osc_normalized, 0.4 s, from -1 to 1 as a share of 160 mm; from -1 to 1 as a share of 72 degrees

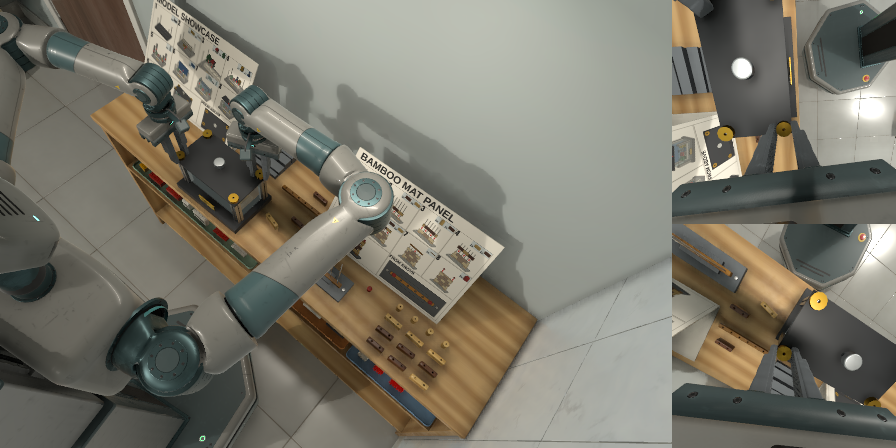R 567 -46 149, 0 -1 -100, -25 97 0, 24. L 499 169 149, 0 1 -100, -100 9 0, 26. Base. Camera 73 -467 1141, 42 15 -89, 50 -86 9

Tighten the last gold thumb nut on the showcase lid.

[0.001, -0.002, 0.000, -0.003, -0.002, -0.681, 0.71, 0.000, 0.000, 0.000, 0.001, 0.000, -0.679, 0.72, 0.000, 0.000, 0.000]
